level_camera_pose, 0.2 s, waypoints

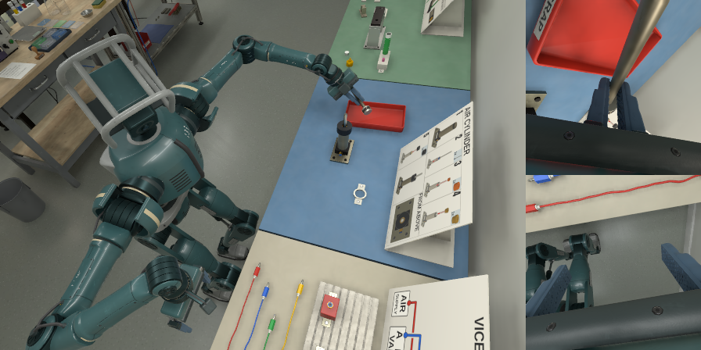R -278 799 209, 0 100 0, -29 0 -96, 110. L 255 872 964, 67 71 -21, 74 -65 17, 11. Base. Camera 1844, -11 80 59, 99 14 0
R430700302500600500471500404110 L564718491567571479574435517011 B500500500

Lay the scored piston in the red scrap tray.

L571719492565573478571452551000
